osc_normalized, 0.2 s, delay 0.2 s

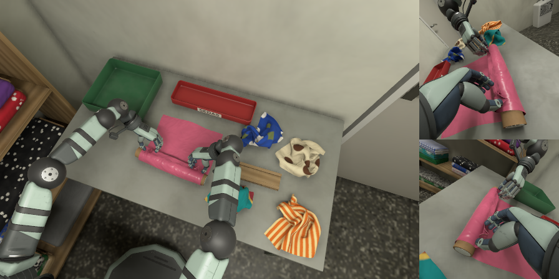R 583 -104 63, -39 4 -92, 17 98 -3, 33, tips 13 17 105, 18 63 106, 3 63 105, -11 63 102. L 594 98 63, -37 -6 -93, -25 97 4, 34, tips 13 -16 104, 18 -62 106, 3 -63 105, -11 -63 102. Base. Camera 332 -249 957, 39 15 -91, 34 -94 -1

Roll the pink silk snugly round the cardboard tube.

[-0.023, -0.029, 0.070, -0.001, -0.101, -0.101, -0.01, 0.000, -0.007, 0.000, 0.000, 0.007, 0.000, 0.003, 0.007, 0.000, 0.000, 0.008, 0.000, -0.018, 0.027, 0.071, -0.004, -0.084, 0.097, -0.04, 0.000, 0.015, 0.000, 0.000, -0.012, 0.000, 0.000, -0.011, 0.000, 0.000, -0.008, 0.000, 0.000, 0.000, 0.000]
